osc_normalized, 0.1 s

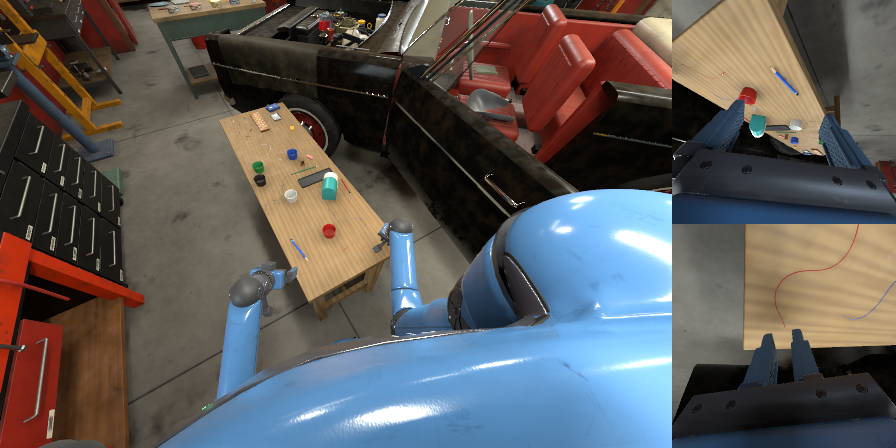R 474 -404 85, 31 -13 -94, 83 52 20, 22. L 443 47 210, 51 -31 -80, 46 88 -5, 94. Base. Camera 97 -25 931, 52 -20 -83, -36 -93 0

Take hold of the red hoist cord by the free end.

[0.005, 0.000, -0.017, -0.029, 0.004, 0.059, 0.53, 0.000, 0.000, 0.000, 0.000, 0.000, 0.000, -1.00, 0.000, 0.000, 0.000]
